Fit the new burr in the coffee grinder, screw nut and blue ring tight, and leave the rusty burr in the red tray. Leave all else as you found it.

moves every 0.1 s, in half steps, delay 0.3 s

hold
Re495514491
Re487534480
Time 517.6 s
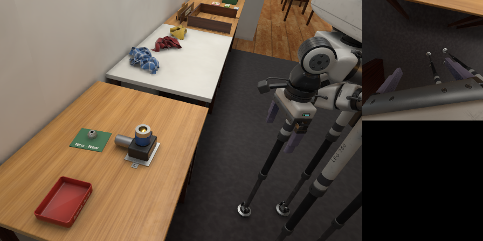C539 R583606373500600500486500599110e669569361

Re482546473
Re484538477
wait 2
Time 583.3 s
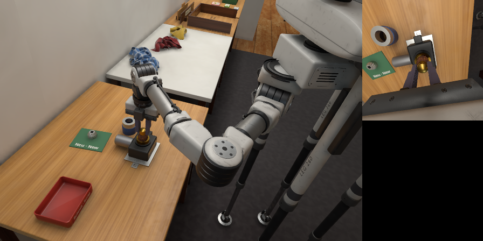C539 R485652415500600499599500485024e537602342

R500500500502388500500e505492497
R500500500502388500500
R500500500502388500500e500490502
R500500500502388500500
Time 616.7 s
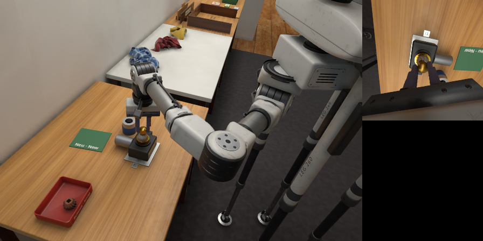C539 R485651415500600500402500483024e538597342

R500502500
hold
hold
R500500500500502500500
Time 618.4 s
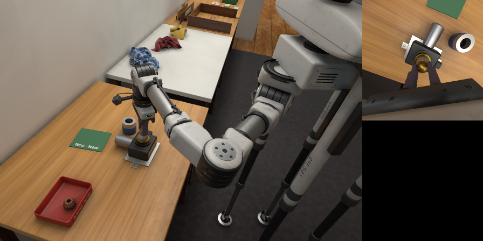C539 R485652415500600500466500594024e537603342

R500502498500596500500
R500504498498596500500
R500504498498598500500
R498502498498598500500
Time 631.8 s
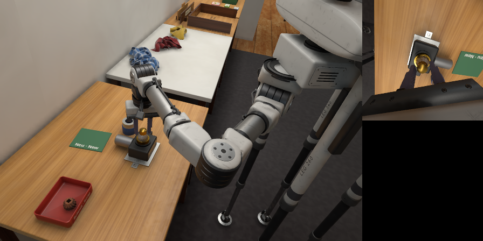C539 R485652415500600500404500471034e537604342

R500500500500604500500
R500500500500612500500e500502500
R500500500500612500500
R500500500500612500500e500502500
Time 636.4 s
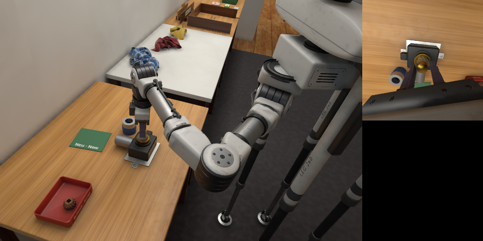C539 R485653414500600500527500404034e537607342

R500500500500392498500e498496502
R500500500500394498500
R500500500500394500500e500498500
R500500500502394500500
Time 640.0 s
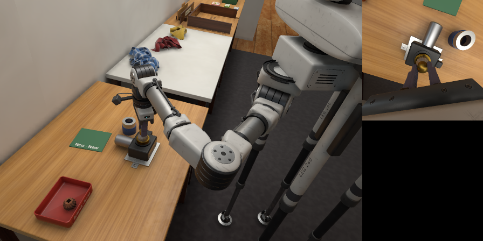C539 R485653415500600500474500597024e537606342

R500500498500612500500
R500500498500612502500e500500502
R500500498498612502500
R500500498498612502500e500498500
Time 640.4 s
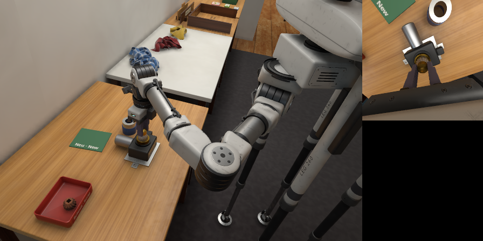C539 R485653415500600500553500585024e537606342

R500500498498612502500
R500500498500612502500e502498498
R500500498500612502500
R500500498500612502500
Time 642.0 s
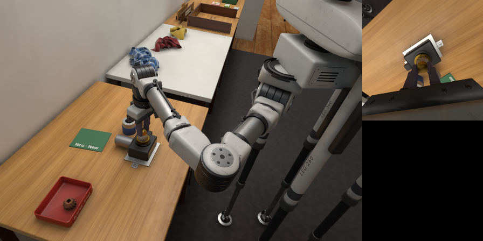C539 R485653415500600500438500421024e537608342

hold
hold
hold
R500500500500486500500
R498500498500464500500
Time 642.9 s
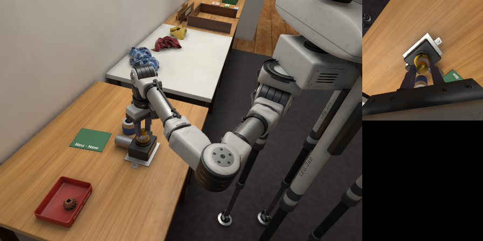C539 R485653414500600500438500422034e537607342

R500500500500390500500
R500500500500392500500e498494502
R500500500500392500500
R500500500502392500500e502496498
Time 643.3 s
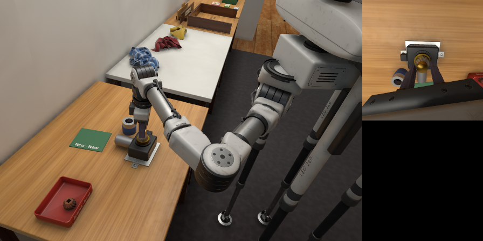C539 R485653414500600500510500401034e537607342

R500500500502390500500
R500500500500390498500
R500502500500392498500e498498502
R500500500500392500500
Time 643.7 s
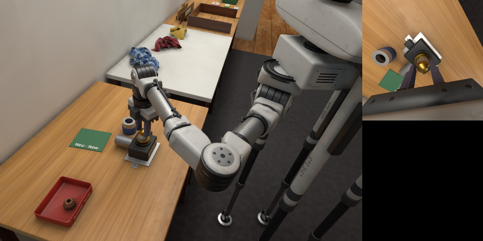C539 R485653414499600500584501446034e537607342

R500500500500392500500e503498496
R500500500502392500500
R500500500502390500500e502498498
R500500500500390500500
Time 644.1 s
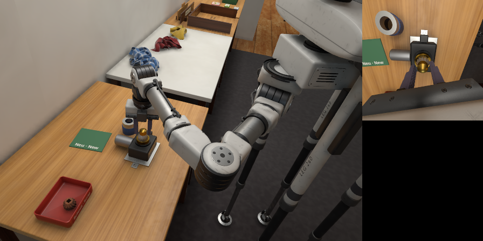C539 R485653414500600500599500513034e537607342

R500500500500392498500e498496502
R500500500502392498500
R500500500500390500500e500498500
R500500500500394500500
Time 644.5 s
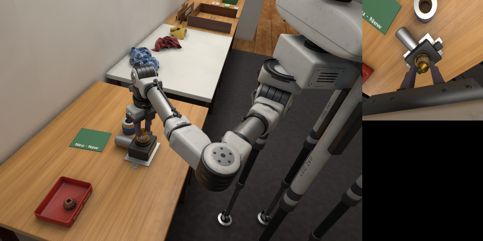C539 R485653414500600500560500580034e537606342

R500500502500408500500e500494498
R500500500502428500466
R500498500500456500500
R500498500500486500500
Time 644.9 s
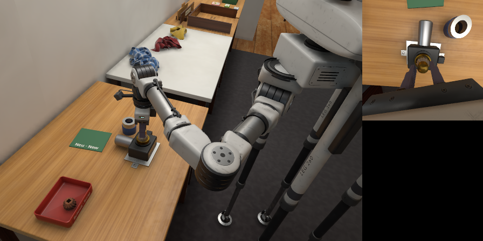C539 R485653415500600500486500599034e537606342

R500500500500524500500
R500502500500558500500
R500502500500584500500e500498500
R500502500500600500500
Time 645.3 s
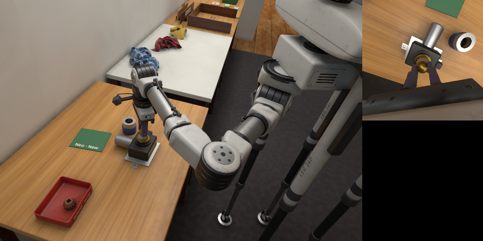C539 R485653415500600500463500593025e537606342

R500502498498606500500
R500502498498606500500e500500500
R500502498498606500500
R500502498498608502500e502496498
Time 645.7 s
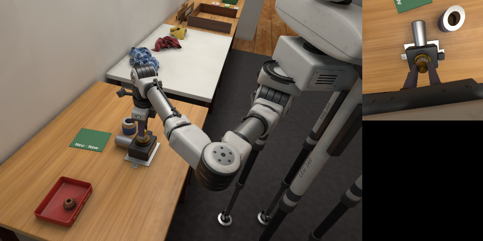C539 R485653415500600500535500594025e537607342

R500502498498608502500
R500502498498606502500
R500502498498606502500e500502500
R498502498498606502500
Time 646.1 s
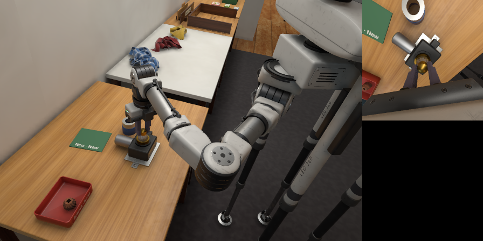C539 R485653415500600501586500550025e537607342

R498502498498606502500e500496498
R498502498500608502500
R500502500500610502500e502502498
R500500500500606502500
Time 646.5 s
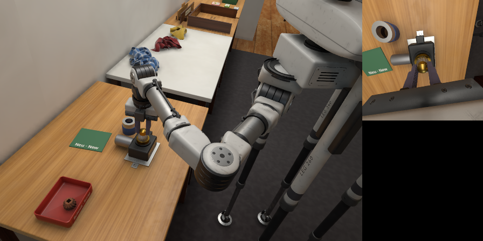C539 R485653415501600500597499476025e537607342

R502500500500594500500
R502500500500580500500e500498500
R502500500500574500500
R502500500500568502500
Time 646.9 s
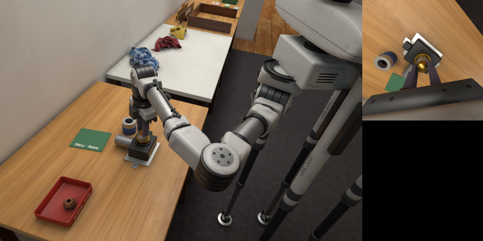C539 R485653414500600500548500412025e537608342

R500500498500542500500
R500500498500516500500
hold
hold
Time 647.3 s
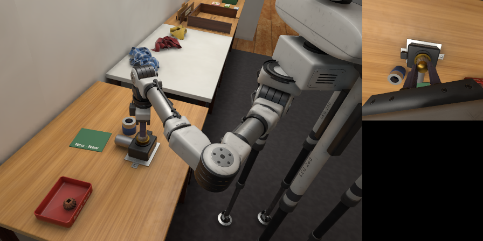C539 R485653415500600500508500400025e537607342

R500500500500510500500
R500500500500518500500
R500500498500522500500e502494498
R500500498500522500500
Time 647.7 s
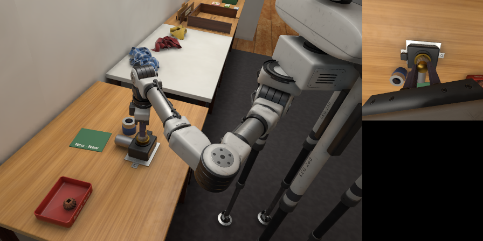C539 R485653415500600500503500400024e537608342

hold
R500500498498508500500
hold
hold
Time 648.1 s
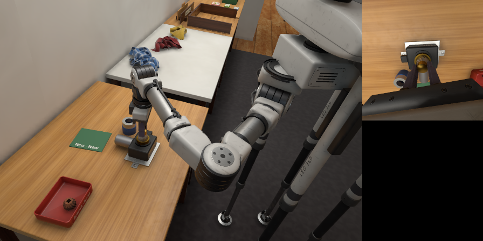C539 R485653415500600501491500400024e537607342

R500500498500502500516
hold
hold
hold
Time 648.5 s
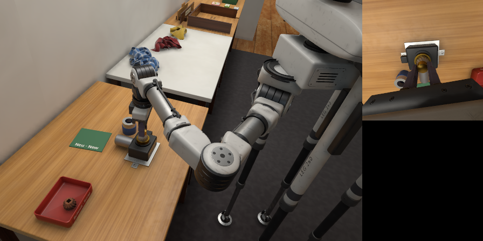C539 R485653415500600500489500401024e537607342

hold
hold
R500490502
R500478502
R497464506500494500500
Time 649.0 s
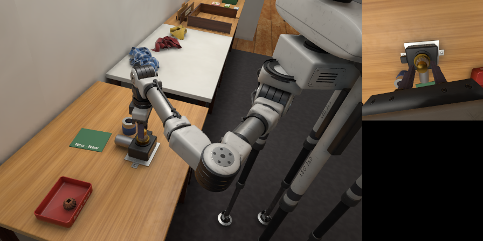C539 R485653414500600500489500401040e537607342

R494458511500486500500
R483468525500466500500e478436519
R475486540500442500500e469440527
R472498546500422500500e464468532
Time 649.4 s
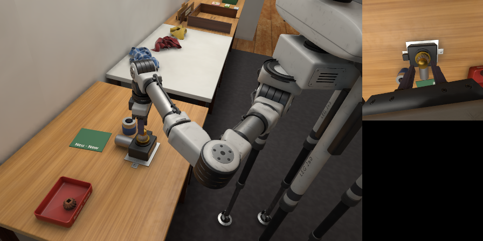C539 R485647415500600500492500400040e537605342

R472508546502410500538e461488538
R472512546500406500500e463490536
R472512546500404500500e463496538
R474514544502404500500e467496537
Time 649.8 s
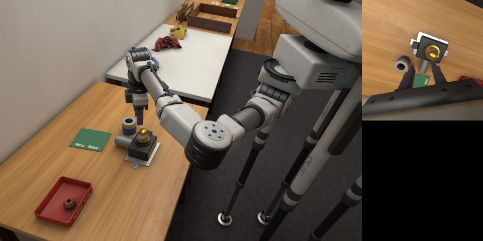C539 R479645424500600500545500411040e528595350

R474518544502404500500e469496537
R472520542500404500500e469496539
R474522542500404500500e471500538
R477530539502408500500e473508536
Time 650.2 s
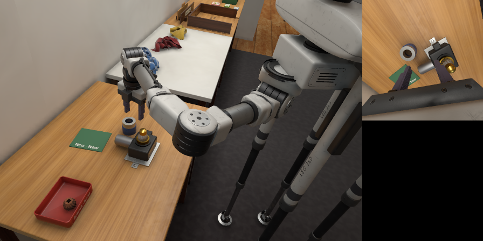C539 R474648433500600500588500453066e523594356

R480536531502418500500
R486532520500438500500
R494526509500460500500
R499514504500482500500
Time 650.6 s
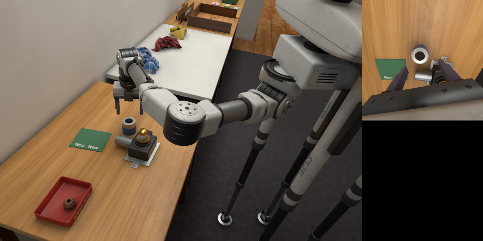C539 R468653441500600500598500519078e516594364

R500506500
hold
hold
R500508498
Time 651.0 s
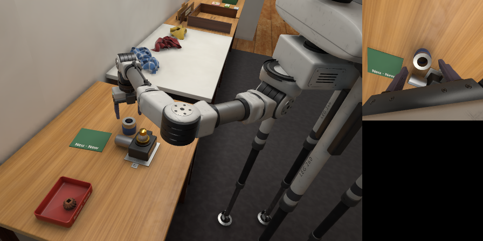C539 R467658443500600500590500543078e514597366

R500520498
R500536498e500516498
R500548500e500520498
R500552500e500522498
R500548500
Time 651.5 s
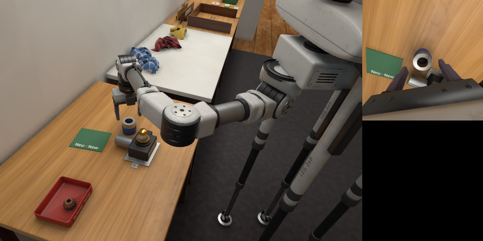C539 R467660443500600500590500543078e514599366

R498538500
R500526500
R500514500
hold
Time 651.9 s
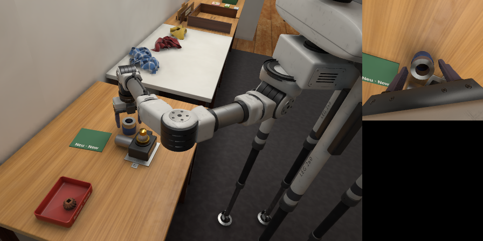C539 R467671443500600500590500543078e514604367

hold
hold
R500500500500500500460
R500500500500500500460
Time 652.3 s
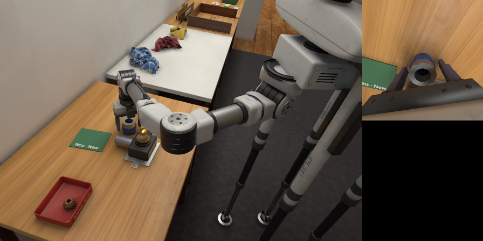C539 R467674443500600500590500543078e514605367

R500500500500500500460
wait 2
R500500500500500500460
R500500500500500500460
R500500500500500500490
R500500500500500500490
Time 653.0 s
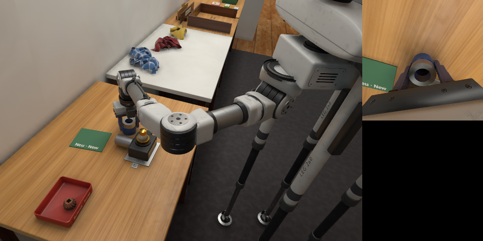C539 R467674443500600500590500543057e514605367

R500500500500500500490
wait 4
R500488500
R500474500502498500500
R500458500502494502500
R500444500500484502500
R500438500500462500500e500460502
R502438498500440498500e502462498
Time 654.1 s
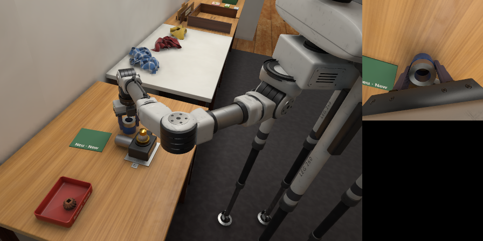C539 R467671443500600501590500544057e514604366

R505440493500420498500e505462497
R508442487500410498500e510464490
R514448480500406500500e515466484
R517452473500404500500e523468474
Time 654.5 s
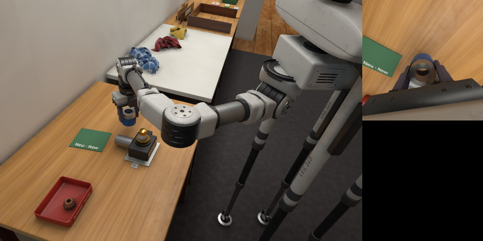C539 R467658443500600500570500571057e515596365

R522460465502402498500e528468470
R525466460502402498500e535468464
R528476454500404498500
R531482453500404498500
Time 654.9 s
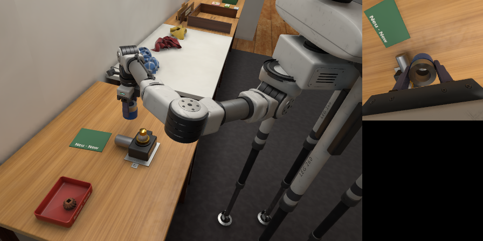C539 R470648439499600500517500599057e518590362

R531486453500402500500e543476461
R531488451500402500500e547470464
R531492451500404498500e549472464
R531500453500404498500e549478466
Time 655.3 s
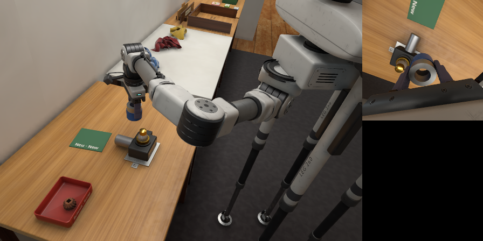C539 R476643429500600500448500585057e526585354

R525514460500408500500e539484474
R520530469500418500500e530494479
R511542482500438500500e514504488
R503548494500462500500e498512498
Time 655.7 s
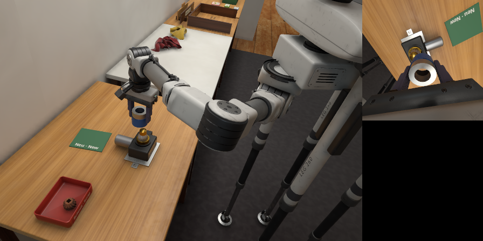C539 R483641419500600500405500530057e536579346

R500542500500482500500e494514499
R500530500e496512499
R500514500e498508500
Re500504498
